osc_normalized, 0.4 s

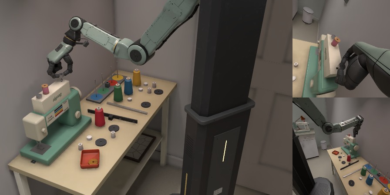R 533 430 314, 0 0 -100, -7 100 0, 9, tips 23 37 128, 24 76 130, 8 54 76, -13 51 67. Base. Camera -918 764 1102, 74 -41 -54, -48 -88 0

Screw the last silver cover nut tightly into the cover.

[-0.008, 0.010, -0.008, -0.004, -0.005, 0.049, 1.00, 0.000, 0.000, 0.000, 0.000, 0.000, 0.000, 0.000, 0.000, 0.000, 0.000, 0.000, 0.000, 0.000, 0.000, 0.000]
